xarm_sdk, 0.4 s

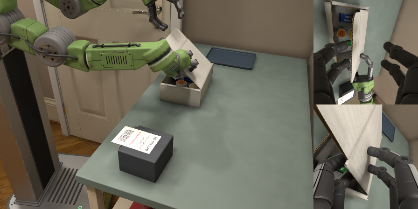R 603 -30 131, 28 81 -51, 77 12 62, 4, tips 18 -11 144, 18 9 142, -18 9 143, -18 -8 146. L 541 87 257, 62 -16 -77, 77 -7 63, 60, tips 19 38 147, 18 -38 146, -18 -38 147, -18 38 146. Base. Camera 621 -980 597, -11 83 -55, 99 13 0
right.set_servo_cartesian([603.3, -29.7, 131.1, 129.4, -36.3, 134.8])
right.set_gripper_position(30)
right.move_thumb(18.0, -11.0, 144.0)
right.move_index(18.4, 9.4, 142.5)
right.move_middle(-18.4, 9.4, 143.2)
right.move_ring(-18.4, -8.2, 145.8)
left.set_servo_cartesian([540.7, 86.9, 257.1, 140.5, 4.5, 81.0])
left.set_gripper_position(404)
left.move_thumb(18.7, 37.7, 146.9)
left.move_index(18.4, -38.3, 146.4)
left.move_middle(-18.4, -37.8, 146.6)
left.move_ring(-18.4, 37.7, 146.3)
base.move(0.0, 0.0, 0.0)

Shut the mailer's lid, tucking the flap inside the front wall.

right.set_servo_cartesian([603.4, -29.6, 128.7, 130.2, -36.1, 134.6])
right.set_gripper_position(0)
right.move_thumb(18.1, 5.2, 134.9)
right.move_index(18.4, -12.6, 131.5)
right.move_middle(-18.4, -14.7, 130.1)
right.move_ring(-18.4, 27.8, 119.8)
left.set_servo_cartesian([575.0, 77.3, 251.5, 141.2, 0.0, 75.7])
left.set_gripper_position(402)
left.move_thumb(18.5, 37.5, 146.9)
left.move_index(18.4, -38.4, 146.3)
left.move_middle(-18.4, -38.0, 146.7)
left.move_ring(-18.4, 37.9, 146.3)
base.move(0.0, -0.1, 0.0)
